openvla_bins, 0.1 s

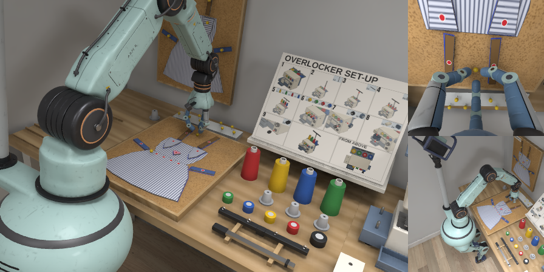R -22 -32 1338, -10 87 49, -53 -46 71, 21, tips 0 -19 147, 16 9 147, -16 9 147. Base. Camera 668, 9 -87 -49

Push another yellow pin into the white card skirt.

128 132 130 128 128 128 38 128 128 128 128 128 128 128 128 128 128 128 128
